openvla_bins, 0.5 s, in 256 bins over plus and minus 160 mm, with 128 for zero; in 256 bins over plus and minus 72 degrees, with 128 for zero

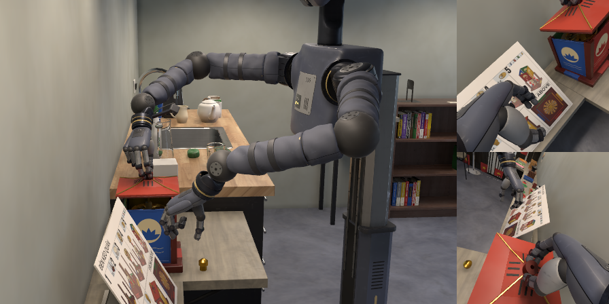R -232 62 1700, 15 98 13, -16 16 -97, 19, tips 15 29 124, 24 62 125, 6 64 125, -10 43 56, -22 42 51. L -105 200 1439, 2 93 36, 97 7 -25, 44, tips 15 -17 124, 23 -76 126, 6 -77 126, -10 -40 66, -22 -39 59. Base. Camera 735, 1 -97 -23

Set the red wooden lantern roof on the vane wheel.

128 138 130 128 128 128 12 128 128 128 128 128 128 128 128 128 128 128 128 128 128 128 128 128 128 128 128 128 116 128 128 128 128 128 128 128 128 128 128 128 128 128 128 128 128 128 128
